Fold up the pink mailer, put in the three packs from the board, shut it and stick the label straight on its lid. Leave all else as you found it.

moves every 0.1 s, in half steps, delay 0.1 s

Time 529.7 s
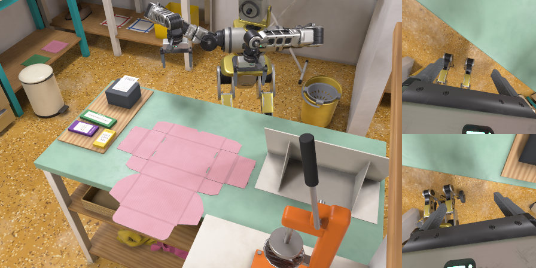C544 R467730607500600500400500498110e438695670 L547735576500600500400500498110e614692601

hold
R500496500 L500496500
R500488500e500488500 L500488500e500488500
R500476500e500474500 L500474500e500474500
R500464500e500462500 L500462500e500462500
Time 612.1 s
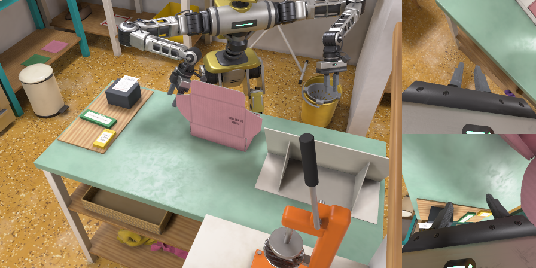C544 R456738553458589482538500407073e417683599 L632736561507590456401500483025e668678645

R384504441500440502500
R384502437498442502500
R384500437497442504500
R384500439499440504500
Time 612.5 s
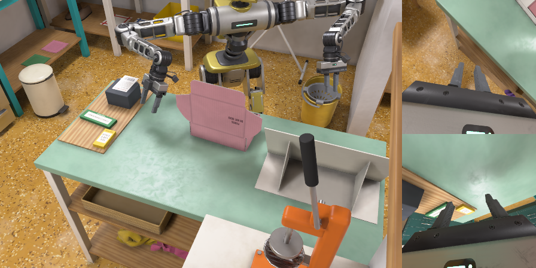C544 R435739542467589468569499428073e412693616 L632736561507590456401500483025e668678645

R384502439500442502500e499522535
R384502441498452502500e501510506
R384500441498466502500e501496484
R384500441498482502500e502482462
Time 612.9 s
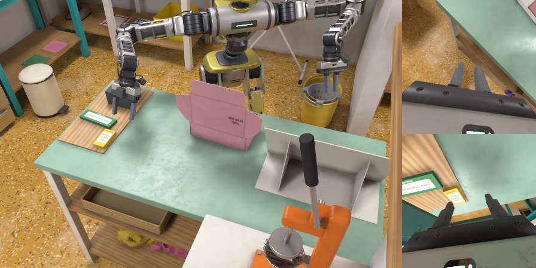C544 R411739529481589458591500459073e411698624 L632736561508590456401500483025e668679645

R389502446
R427500466
R472498488
R496500499500500502500
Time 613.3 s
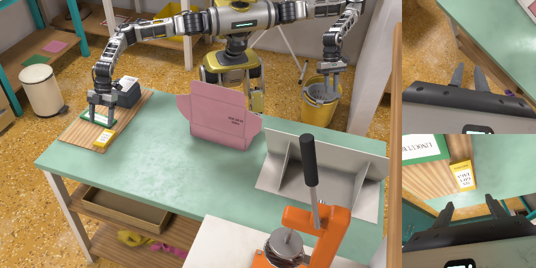C544 R393739520483588456593499464073e412693616 L632736561508590456401500483025e668678645

hold
hold
R498500500
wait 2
R499534504
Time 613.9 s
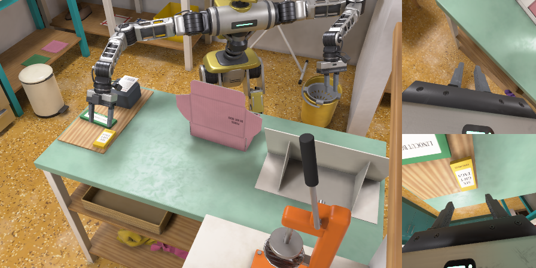C544 R393739520483588456593500463073e412693616 L632736561508590456401500483025e668678645

R501568506500498500500
R499588506
R500586502
R500564502
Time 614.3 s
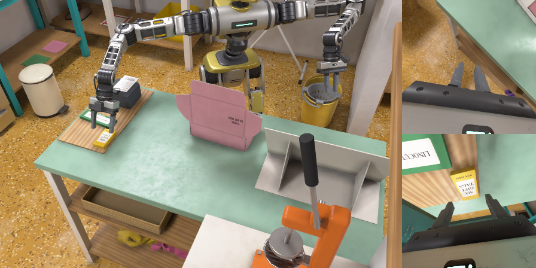C544 R393754521483588456593500464073e412693615 L632736561508590456401500483025e668678645

R500534500
hold
hold
hold
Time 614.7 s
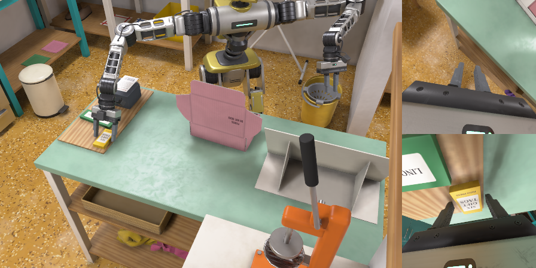C544 R393760521483588456593500464073e412692614 L632736561508590456401500483025e668678645

R500500500500500500460
R500500500500500500460
R500500502500500500460
R500500502500500500490
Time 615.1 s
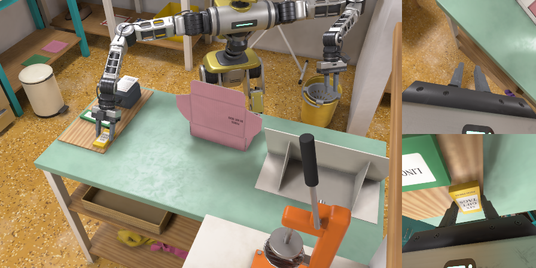C544 R393760521483588456593500464051e412692614 L632736561508590456401500483025e668678645

R500500500500500500490
R500500498500500500490
hold
hold
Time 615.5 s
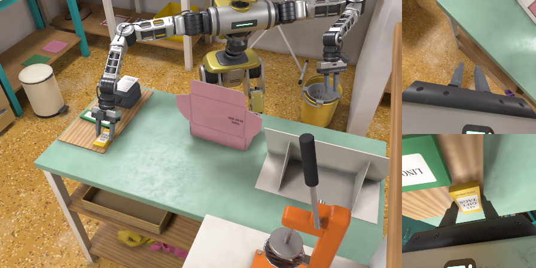C544 R393760521483588456593500464051e412692614 L632736561508590456401500483025e668678645

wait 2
R500448500
R505398503
R526382514
R550400523500502500500
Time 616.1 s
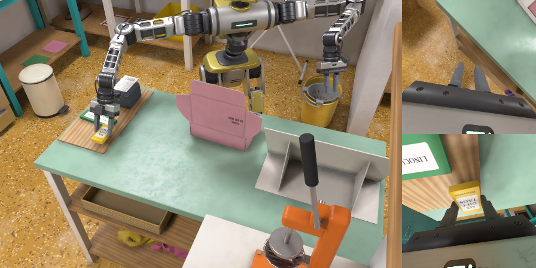C544 R394746522483588456593500464051e412694618 L632736561508590456401500483025e668678645

R576436536502514500500
R598470549502526500500
R609490556500540500500
R611498556500548500500
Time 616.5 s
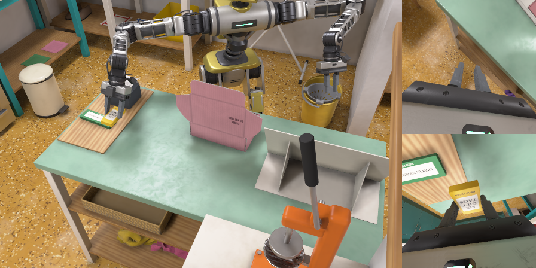C544 R409735529479588458590500456051e411695623 L632736561508590456401500483025e668678645

R610502558500552500500
R610500558500552498500
R610500558500554498500
R612502558502554498500
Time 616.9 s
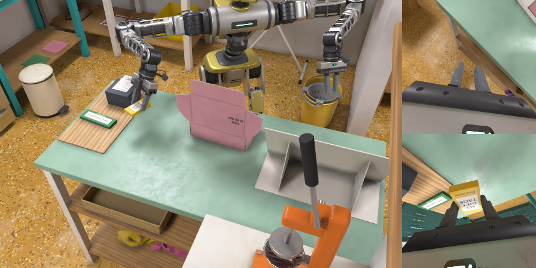C544 R435735543464588470564500423051e412691615 L632736561508590456401500483025e668678645

R612502558502554500500
R615500557502554500500e543456384
R618502543500552500500e564452372
R620504523500552500500e582450370
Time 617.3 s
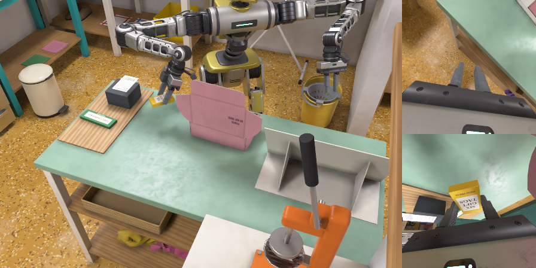C544 R459735555455588486530500404051e421682591 L632736561508590456401500483025e668678645

R622508495502554498500e610442374
R619506470502554498500e621440392
R614506452500554498500e620462413
R612508444498552498500e615488428
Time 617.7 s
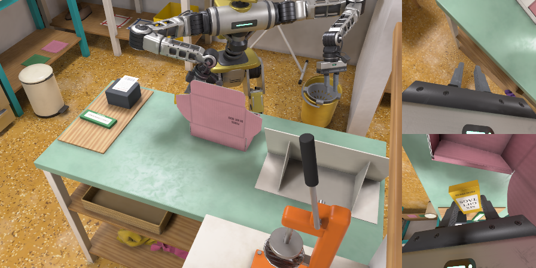C544 R481736554452588503496501400051e439673572 L632736561508590456401500483025e668678645

R612510442498548500500
R613510440498542500500
R613510438498526498500
R604508442
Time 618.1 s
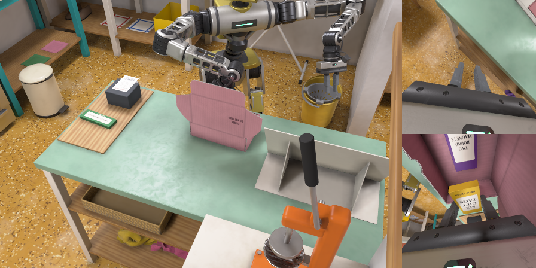C544 R508738540456588520459500409051e470674557 L632736561508590456401500483025e668678645

R565506463
R523504486
hold
R500500500500500500500
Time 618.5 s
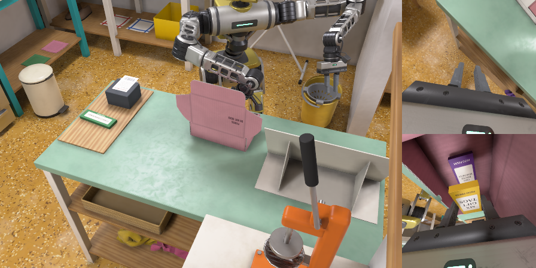C544 R519739534458588520458500409051e479676555 L632736561508590456401500483025e668678645

hold
hold
hold
R500532500e504508499
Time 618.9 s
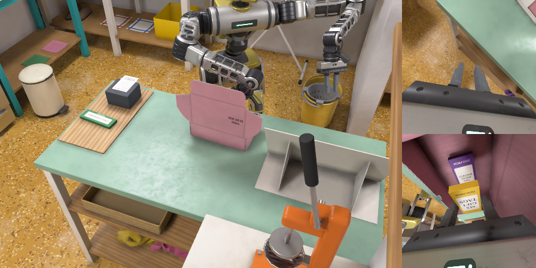C544 R519739534458588520458500409051e480676555 L632736561508590456401500483025e668678645

R502566500
R502580500500502500500
R500576500
R500556500
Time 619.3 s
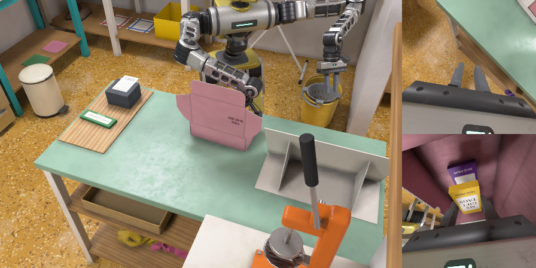C544 R519750534457588521457501410051e481681555 L632736561508590456401500483025e668678645

R500532500500500500517
R500512500
R500504500
hold
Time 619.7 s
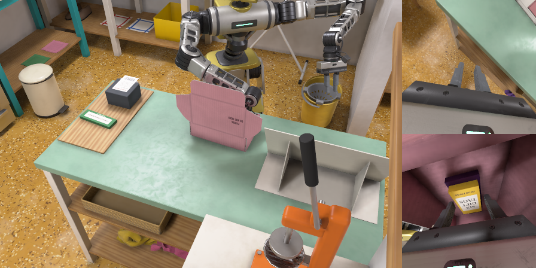C544 R519758534457588521457500410068e482686554 L632736561508590456401500483025e668678645

hold
hold
R500462500
R500422500e491454504
R500406500e491444506
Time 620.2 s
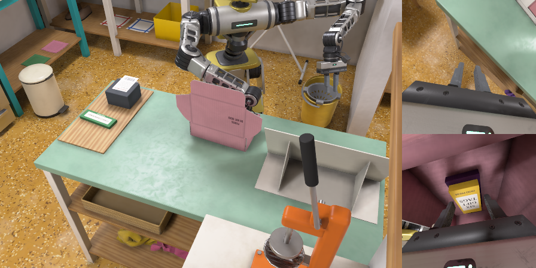C544 R519756534457588521457501410068e482685554 L632736561508590456401500483025e668678645

R492414507e484448509
R455440527e450446516
R414468551500500500500e406452527
R395482564497502495500
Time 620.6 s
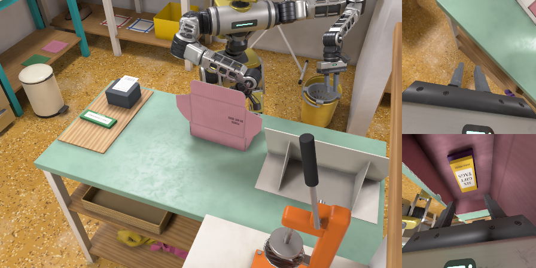C544 R516738536458588520457500410068e476672557 L632736561507590456401500483025e668678645

R394486566496502491503
R396486566495500487500
R395486564495500487500
R392488559495500487500
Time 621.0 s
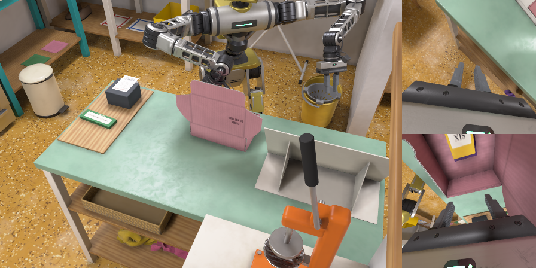C544 R493734550464592517457500410071e448669568 L632736561507590456401500483025e668679645

R390490555495502487500
R385496539493502486500
R379502522492500488504
R376506505494500489500
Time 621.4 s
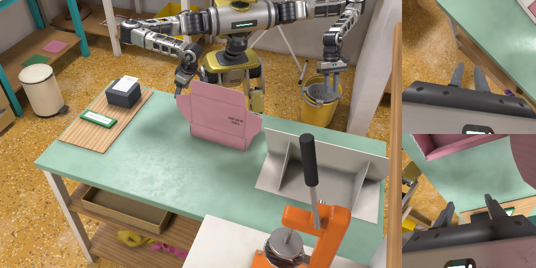C544 R469732560474596512456500410071e422677591 L632736561507590456401500483025e668679645

R376510495495500487505
R374512488495500487500
R372514485492500488500e490558576
R375514484492500488500e496542558
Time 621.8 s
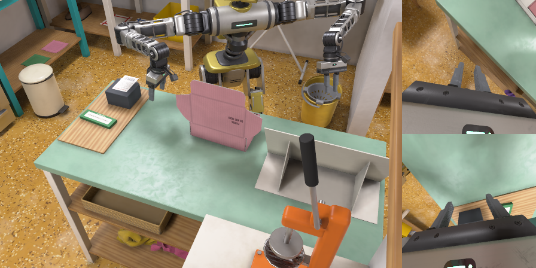C544 R443734560485599508456501410076e412692615 L632736561507590456401500483025e668679645

R375514484492500488500e498524547
R372512485494502489500e499514533
R372512487494502489500
R372512485493500492500
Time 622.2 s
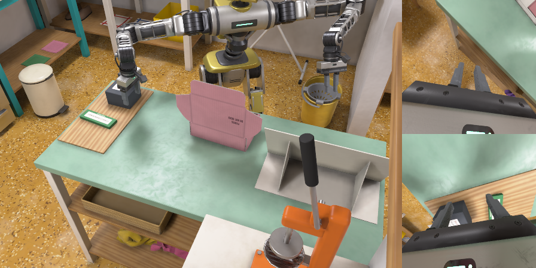C544 R414737556497600503456501410076e412699625 L632736561508590456401500483025e668678645

R372512487496500497500
R370512487498500500500
R378510487
R422506494
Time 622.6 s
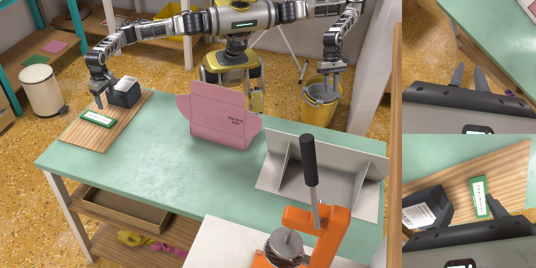C544 R390739554501600500456501410076e411695621 L632736561508590456401500483025e668678645

hold
R494500501
hold
hold
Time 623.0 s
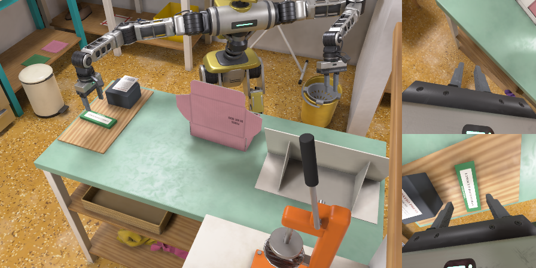C544 R381740553500600500456500410076e412693617 L632736561508590456401500483025e668678645

hold
R496534499500504500500
R492570498500506500500
R494590499
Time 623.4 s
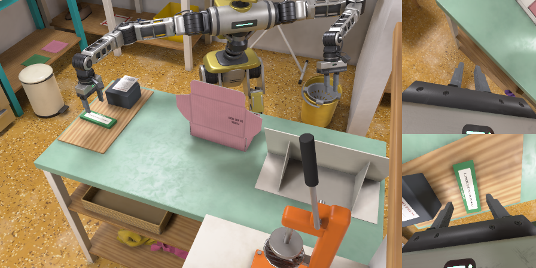C544 R380745553500600500454500411076e412693617 L632736561508590456401500483025e668678645

R498588498
R500562500
R500532500
R500512500
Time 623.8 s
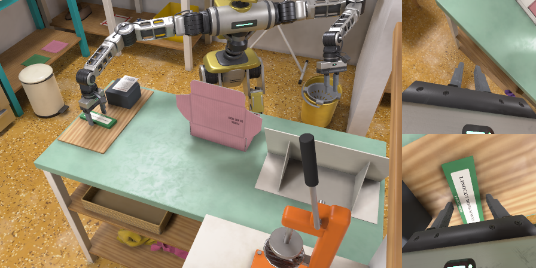C544 R380761552500600500454500411076e412692615 L632736561508590456401500483025e668678645

hold
hold
R500500500500500500460
R500500500500500500460
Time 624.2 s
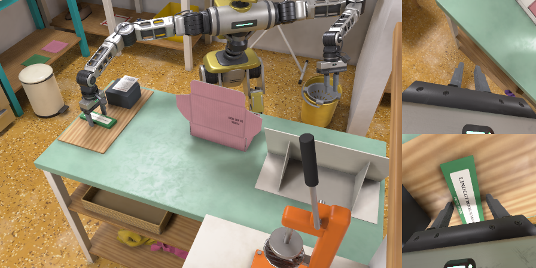C544 R380761552500600500454500411073e412692615 L632736561508590456401500483025e668678645

R500500500500500500460
R500500500500500500490
R500500500502500500490
R500500500502500500490
hold
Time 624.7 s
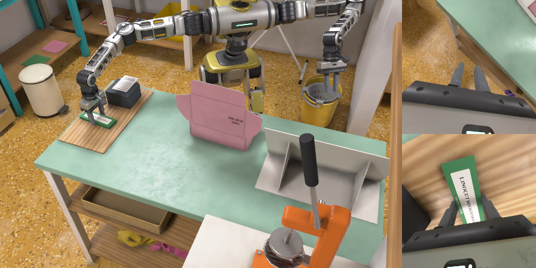C544 R380761552500600500453500412054e412692615 L632736561508590456401500483025e668678645

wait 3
R500446500
R506394499
R533380501
R561398501500500500500
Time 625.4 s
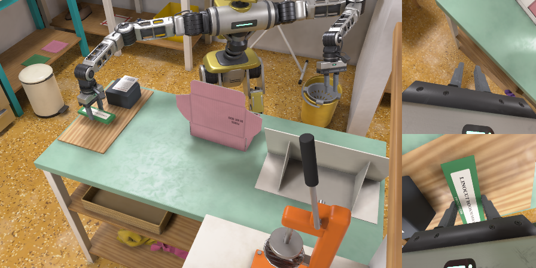C544 R380750552500600500454500411054e412692617 L632736561508590456401500483025e668678645

R592428501500498500500e499516524
R616458502500496500500e499520522
R626476502500492500500
R630480503500488498500
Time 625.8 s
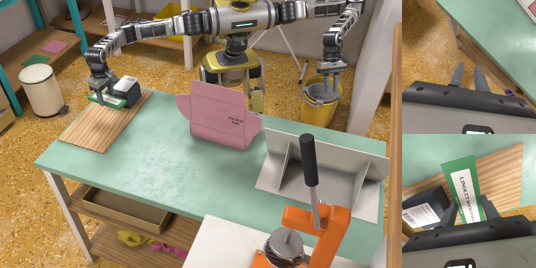C544 R402734553499600500455499410054e411696623 L632736561508590456401500483025e668678645

R632482503501486496500
R633482501500486498500
R631482501502486498500
R631484501502486498500
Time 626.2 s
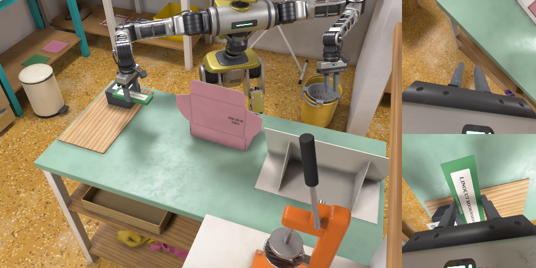C544 R426731553499600500463499407054e411694621 L632736561508590456401500483025e668678645

R633486501500486498500
R633488501500486498500
R633490499500486498500
R633496497500486498500e529452420
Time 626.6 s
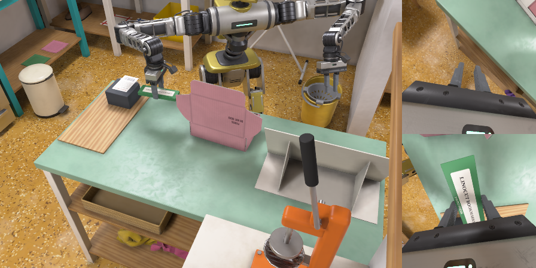C544 R457727554499600500474500403054e414687606 L632736561508590456401500483025e668678645

R633498497500486498500
R631498497500486498500
R633500497500486498500
R634500495500488498500e577452406
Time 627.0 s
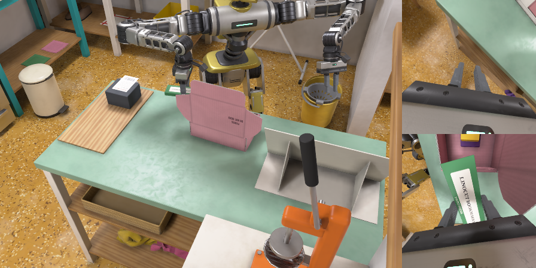C544 R481727553499600500483500401054e421678592 L632736561508590456401500483025e668678645

R633500497500488498500e590454411
R631500497500486498500e599462419
R633500497500488498500e610470425
R634500495500490498500e616476434
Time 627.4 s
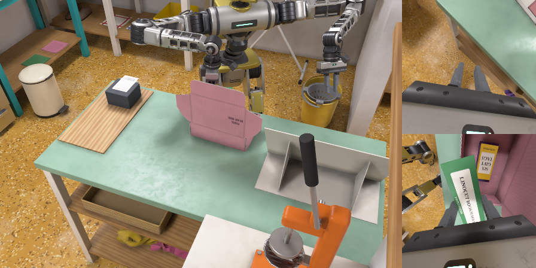C544 R513727552499600501494501400054e447667569 L632736561508590456401500483025e668678645

R634500495e622482446
R625500498e613488460
R580500500
hold
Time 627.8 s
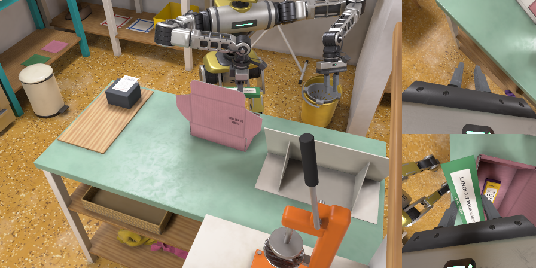C544 R539727552499600501497501400054e469664560 L632736561508590456401500483025e668678645

hold
R500500500
B500500499
B500500491
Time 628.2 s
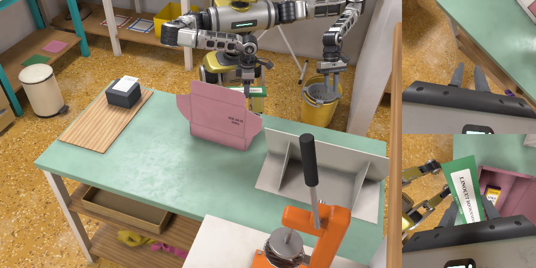C544 R540727552500600501497501400054e469664560 L632736561508590456401500483025e668678645

B500500477
B500500461
L498500498 B500500447
R498500500 B500500437
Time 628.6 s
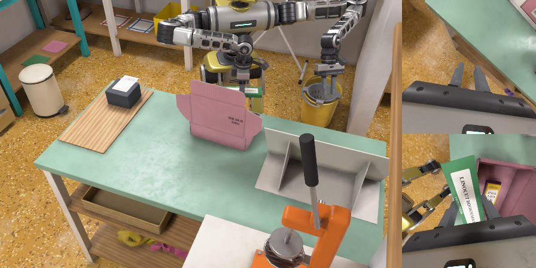C544 R534727552500600501491501400054e463664565 L626736555505590456401500489025e667678637

L496500499 B500500432
B500500430
B500500433
B500500440
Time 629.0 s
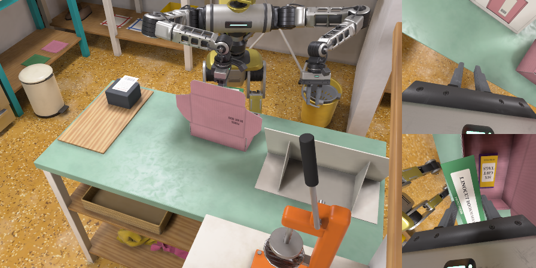C544 R514727554500600501471501404054e447664581 L605736539496590456400500509025e661678611

B500500451
L502500500 B500500465
R502498500 B500500481
L504500501
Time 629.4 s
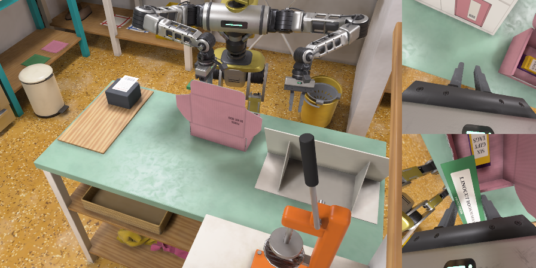C544 R499727559500600501457501410054e438664596 L587736530490590457403500524025e653678592

hold
hold
hold
hold
